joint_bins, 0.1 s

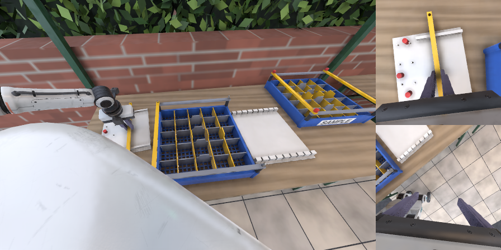R joints 96 77 -67 116 -75 114 47, 350 -370 296, 0 1 -100, -8 -100 -1, 128. L joints 91 101 -117 116 62 -61 -108, 319 537 26, 18 19 -96, 74 -68 0, 15. Torso joints 385. Base. Head 33 50. Camera 135 42 549, 54 35 -77, 54 -84 0

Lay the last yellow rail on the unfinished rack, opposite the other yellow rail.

128 128 128 128 128 128 128 255 129 131 134 131 131 121 124 0 128 128 128 128 128 128
